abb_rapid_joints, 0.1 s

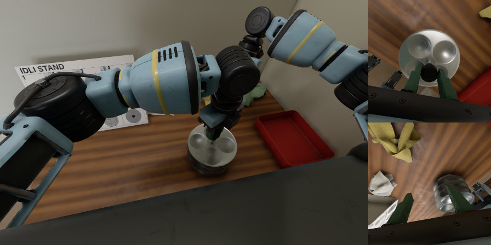R joints 103 42 -77 72 106 -98 -95, 545 -265 204, -23 33 -92, -81 -59 -1, 70. L joints 106 -12 -84 84 84 -96 -60, 371 -152 196, 1 0 -100, 42 -91 0, 33. Torso joints 457. Base. Camera 155 -14 564, 58 -12 -80, -20 -98 0
T_ROB_R: MoveAbsJ [103.1,42.4,-77.0,72.3,106.2,-98.0,-94.7], vmax, fine, tool0;
T_ROB_R: g_MoveTo 70.1;
T_ROB_L: MoveAbsJ [106.0,-11.8,-84.1,83.8,84.2,-96.5,-60.0], vmax, fine, tool0;
T_ROB_L: g_MoveTo 32.5;
Set_torso [456.6];
Set_base [0.0,0.0,0.0];

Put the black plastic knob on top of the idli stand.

T_ROB_R: MoveAbsJ [103.1,42.5,-77.0,72.4,106.2,-98.0,-94.6], vmax, fine, tool0;
T_ROB_L: MoveAbsJ [106.1,-11.9,-84.2,83.8,84.6,-96.5,-72.9], vmax, fine, tool0;
T_ROB_L: g_MoveTo 26.3;
Set_base [-0.2,0.2,0.0];
